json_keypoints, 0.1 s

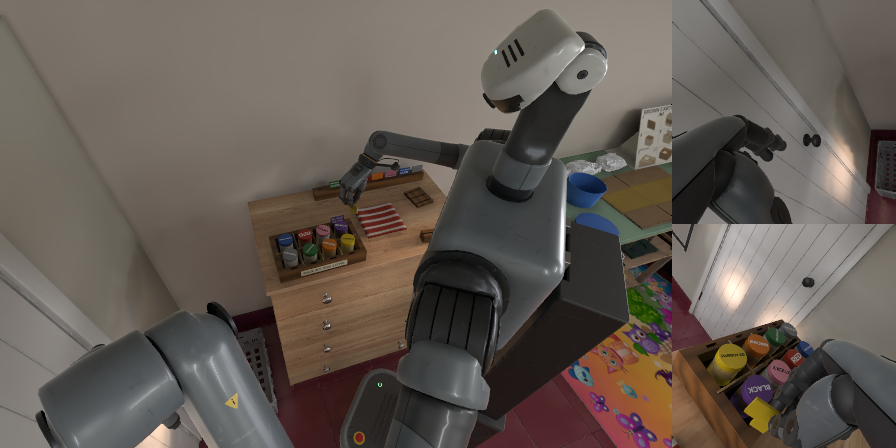R 436 -330 141, 4 6 -100, 43 90 7, 0, tips 17 37 123, 24 53 125, 6 53 124, -14 43 57. L 397 457 457, 0 0 -100, -100 0 0, 96, tips 17 13 122, 29 -106 123, 6 -107 125, -18 -107 121. Base. Camera 116 473 920, 30 -63 -72, -89 -45 2
{"right": {"points": [432.1, -337.5, 260.5, 432.2, -338.9, 140.1, 440.7, -320.9, 141.5], "thumb": [16.9, 37.3, 122.9], "index": [24.0, 52.6, 124.6], "middle": [5.6, 53.0, 123.9], "ring": [-13.5, 42.6, 56.5]}, "left": {"points": [397.4, 457.1, 576.8, 339.4, 457.1, 456.8, 455.4, 457.1, 456.8], "thumb": [16.8, 12.6, 122.0], "index": [29.1, -106.0, 123.5], "middle": [5.6, -106.9, 124.6], "ring": [-18.0, -107.0, 121.0]}, "base": [0.0, 0.0, 0.000]}

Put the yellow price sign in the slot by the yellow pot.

{"right": {"points": [425.6, -320.3, 260.4, 424.9, -321.3, 140.0, 430.2, -302.1, 141.5], "thumb": [18.9, 51.4, 117.8], "index": [23.0, 44.3, 121.7], "middle": [5.6, 47.6, 121.1], "ring": [-13.4, 42.6, 56.4]}, "left": {"points": [397.5, 457.3, 576.7, 339.4, 457.3, 456.7, 455.4, 457.3, 456.7]}}
